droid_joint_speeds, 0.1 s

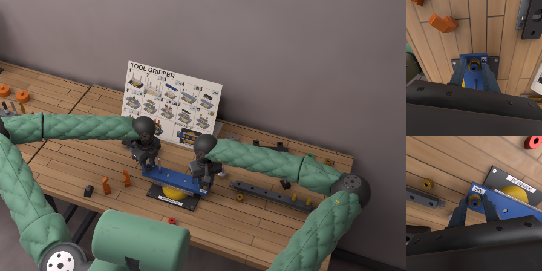R joints 97 24 -99 111 -87 82 -131, 654 63 99, 0 0 -100, -61 79 0, 33. L joints 110 60 -115 121 -86 78 131, 654 300 99, 0 0 -100, 96 -30 0, 33. Torso joints 596. Base. Camera -379 -325 1566, 63 24 -74, 36 -93 0

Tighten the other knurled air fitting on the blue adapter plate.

[-0.03, 0.01, 0.04, 0.02, -0.05, 0.03, -1.90, 0.70, 0.09, -0.01, -0.09, 0.01, 0.03, -0.04, 1.90, 0.70, -0.005, 0.000, 0.000, 0.00]
